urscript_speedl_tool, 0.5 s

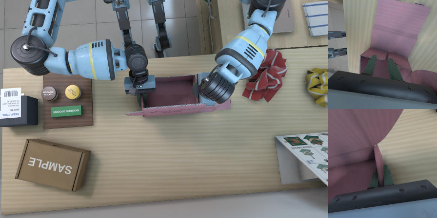R -69 828 124, 5 78 -62, -100 0 -8, 9. L 146 786 171, -9 98 18, 8 19 -98, 34. Base. Camera 860, 2 99 12, 100 -2 0

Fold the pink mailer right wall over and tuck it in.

speedl(in_tool([-0.018, 0.000, 0.022, 0.00, 0.00, 0.00]), a=5) # right
rq_move(235) # right
speedl(in_tool([0.000, 0.000, 0.000, 0.00, 0.00, 0.00]), a=5) # left
rq_move(175) # left
set_base([0.000, 0.000, 0.000])
